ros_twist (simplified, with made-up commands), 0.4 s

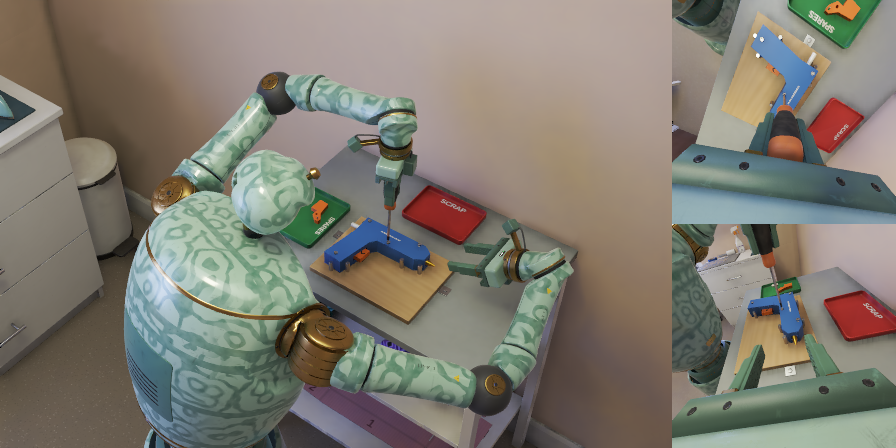R 568 -163 119, -25 88 -41, 96 27 -1, 56. L 518 12 202, -1 0 -100, 85 53 0, 29. Base. Camera -445 -1040 1514, 43 56 -70, 79 -61 0

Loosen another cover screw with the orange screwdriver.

right_twist: {linear: {x: 0.000, y: 0.000, z: 0.000}, angular: {x: 0.00, y: 0.00, z: 0.00}}
right_gripper: {position: 0.056}
left_twist: {linear: {x: -0.005, y: 0.002, z: -0.001}, angular: {x: -0.01, y: 0.01, z: -2.18}}
left_gripper: {position: 0.000}
cmd_vel: {linear: {x: 0.000, y: 0.000}, angular: {z: 0.000}}
